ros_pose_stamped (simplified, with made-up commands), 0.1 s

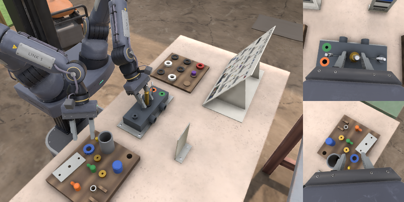R 449 -304 126, 31 -39 -87, -79 -62 0, 48. L 510 -4 65, 50 0 -87, 1 -100 0, 44. Base. Camera 890 -570 806, -36 57 -73, 84 54 1
right_pose: {position: {x: 0.4487, y: -0.3041, z: 0.1256}, orientation: {x: 0.868, y: -0.424, z: 0.234, w: 0.113}}
right_gripper: {position: 0.0477}
left_pose: {position: {x: 0.5098, y: -0.0037, z: 0.0654}, orientation: {x: -0.966, y: -0.005, z: -0.257, w: 0.001}}
left_gripper: {position: 0.0444}
base: {forward: 0.0000, left: 0.0000, turn_left: 0.000}

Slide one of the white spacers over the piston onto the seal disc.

right_pose: {position: {x: 0.4486, y: -0.3041, z: 0.1256}, orientation: {x: 0.867, y: -0.425, z: 0.234, w: 0.113}}
right_gripper: {position: 0.0482}
left_pose: {position: {x: 0.4978, y: -0.0033, z: 0.0777}, orientation: {x: -0.966, y: -0.004, z: -0.257, w: 0.001}}
base: {forward: -0.0003, left: 0.0002, turn_left: 0.000}
